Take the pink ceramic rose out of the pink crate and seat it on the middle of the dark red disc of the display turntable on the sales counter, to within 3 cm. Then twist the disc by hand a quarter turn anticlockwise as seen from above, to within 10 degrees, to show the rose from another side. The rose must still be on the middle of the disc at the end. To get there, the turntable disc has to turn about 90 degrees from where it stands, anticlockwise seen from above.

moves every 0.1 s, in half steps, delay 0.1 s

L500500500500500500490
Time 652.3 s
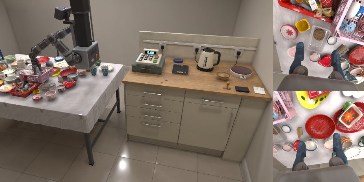C532 R283707780500600500523500597072e338632805 L253721692500600500523500597072e309634693

L497500519498500501500
L491500548494502502500
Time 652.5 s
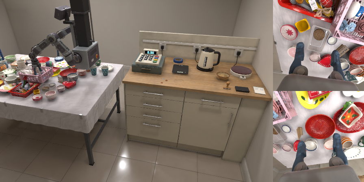C532 R283707780500600500523500597072e338632805 L253721693500600499523500597067e309634693

L484500583488502503500
L479502612485504504500
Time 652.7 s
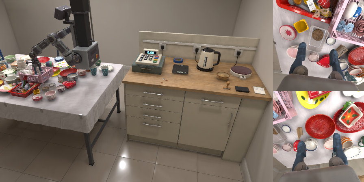C532 R283707780500600500523500597072e338632805 L252721698500600497523503597062e308634697

L476502629483504505500
L474502638483504505500
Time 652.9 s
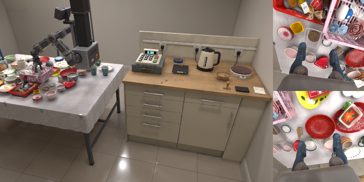C532 R283707780500600500523500597072e338632805 L249721711498599490525510596062e307636704

L474504638481504505500
L475510640481504505500
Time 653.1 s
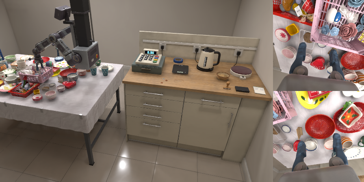C532 R283707780500600500523500597072e338632805 L248722720497599486525514596062e306639711

L475526636481504507500
L477546627483504507500
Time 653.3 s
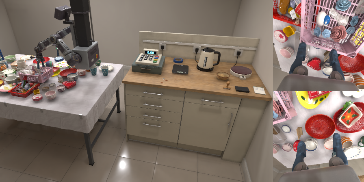C532 R283707780500600500523500597072e338632805 L245723731495598480526521594062e305645719

L483564602489504505500
L490574569
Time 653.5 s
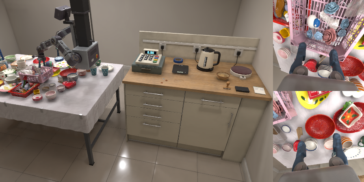C532 R283707780500600500523500597072e338632805 L244729742493597475527525593062e303652726

L494562537
L497540513
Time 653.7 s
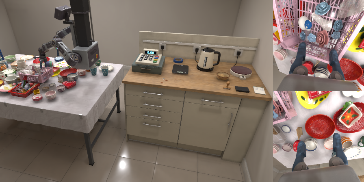C532 R283707780500600500523500597072e338632805 L243734745493597475527526593062e301657729

hold
hold
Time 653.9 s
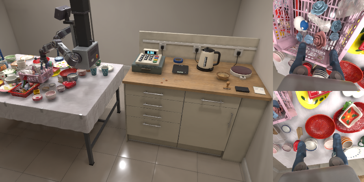C532 R283707780500600500523500597072e338632805 L243736745493597475527526593062e301658729

L500502500500500500500
hold
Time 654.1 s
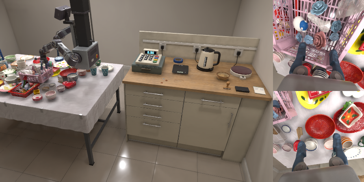C532 R283707780500600500523500597072e338632805 L243736745493597475527526593062e301658729

hold
L501520498493506496497
L505540495487512491500e482542509
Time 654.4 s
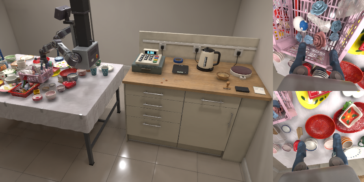C532 R283707780500600500523500597072e338632805 L243736745493596475528526592062e301659729

L506554492484516488500e474564509
L505558488485514490500e473570508
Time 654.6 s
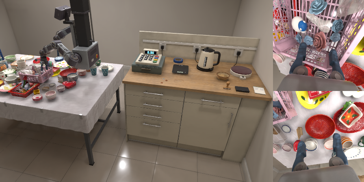C532 R283707780500600500523500597072e338632805 L243741745495595471533529590059e298663730

L504556484490510493500e477564506
L502552485
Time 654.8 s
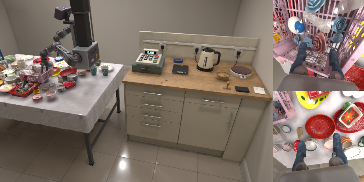C532 R283707780500600500523500597072e338632805 L244745744496594467537532587059e296669731

L500548485
L498542486498500501500
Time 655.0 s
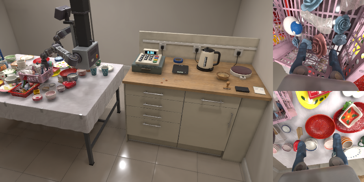C532 R283707780500600500523500597072e338632805 L244750743497594467538532587059e295672731

L497530490
L498516494
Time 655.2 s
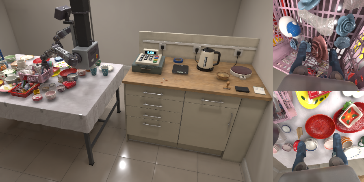C532 R283707780500600500523500597072e338632805 L244753741497594466538532587059e294674730

hold
L499502498500500500460
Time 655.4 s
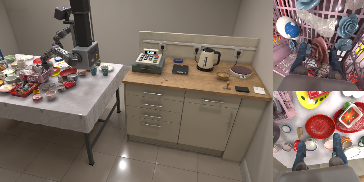C532 R283707780500600500523500597072e338632805 L244753741496594466538533587059e294674730

L500500500500500500460
L500500500500500500460
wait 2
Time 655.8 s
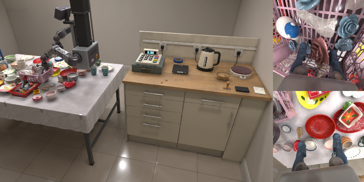C532 R283707780500600500523500597072e338632805 L244753741496594466538533587059e294674730

hold
L500500500500500500460
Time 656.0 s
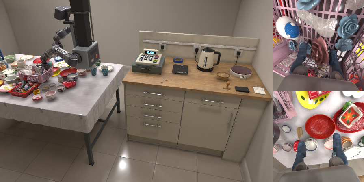C532 R283707780500600500523500597072e338632805 L244753741496594466538533587050e294674730

L500500500500500500460
L500500500500500500462
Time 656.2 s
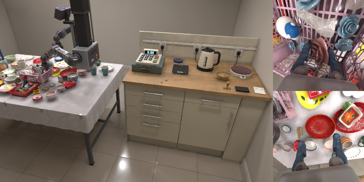C532 R283707780500600500523500597072e338632805 L244753741496594466538533587034e294674730

hold
hold
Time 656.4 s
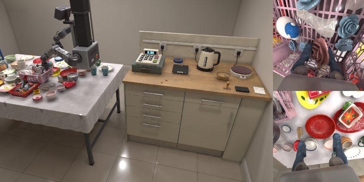C532 R283707780500600500523500597072e338632805 L244753741496594466538533587033e294674730

hold
L500478500
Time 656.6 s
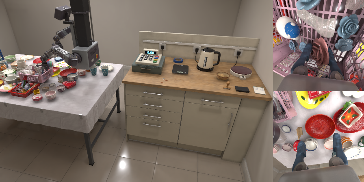C532 R283707780500600500523500597072e338632805 L244753741496594466538533587033e294674730

L500454500
L500430500
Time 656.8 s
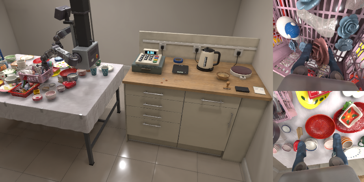C532 R283707780500600500523500597072e338632805 L244752741496594466538533587033e295672730

L500412500
L500394500
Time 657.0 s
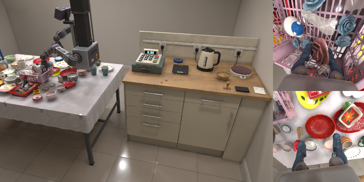C532 R283707780500600500523500597072e338632805 L244746741496594466538533587033e296668730

L501378498
L504370491501500498500
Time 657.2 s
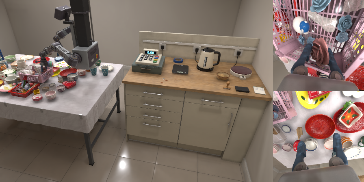C532 R283707780500600500523500597072e338632805 L244737741496594466538532587033e298663729

L507368481
L515378456
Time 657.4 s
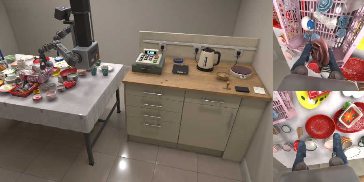C532 R283707780500600500523500597072e338632805 L244726741496594467538532587033e301657728

L525394433
L534418407
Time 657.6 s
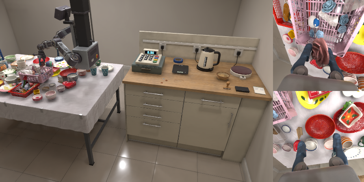C532 R283707780500600500523500597072e338632805 L245714736496594467538531587033e304650725

L542442391
L545460379
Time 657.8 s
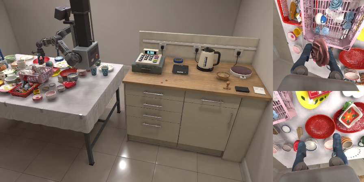C532 R283707780500600500523500597072e338632805 L248709729496595468538531587033e308642719

L546472375
L548476373
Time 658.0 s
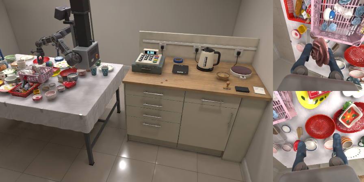C532 R283707780500600500523500597072e338632805 L251706719497595468538531587033e311636712

L548478373e542452412
L548480373
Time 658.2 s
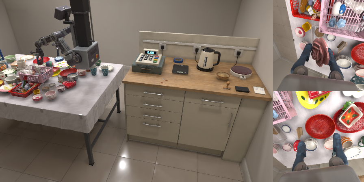C532 R283707780500600500523500597072e338632805 L255704709497595468538531587033e315632705

L546482375
L540484391
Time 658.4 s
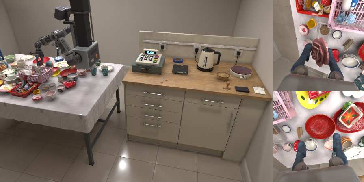C532 R283707780500600500523500597072e338632805 L259702699497595468538531587033e318629698

L532488412
L522492444
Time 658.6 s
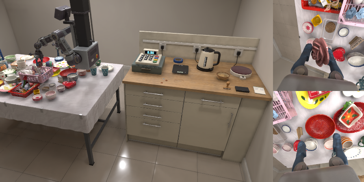C532 R283707780500600500523500597072e338632805 L262701690497595468538531587033e322627693

hold
hold
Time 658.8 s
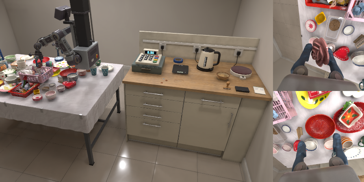C532 R283707780500600500523500597072e338632805 L264700685497595467538531587033e323626692

hold
hold
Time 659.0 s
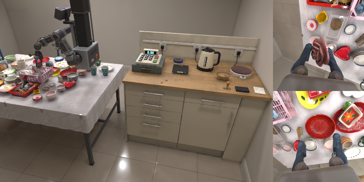C532 R283707780500600500523500597072e338632805 L264700685497594467538531587033e323626692

E502499
E514495
E537488
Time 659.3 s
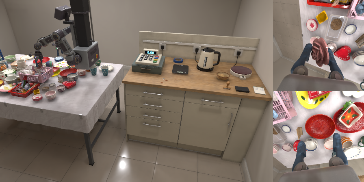C532 R283707780500600500523500597072e338632805 L264700684497594467538531587033e323626692

E567478
E597467
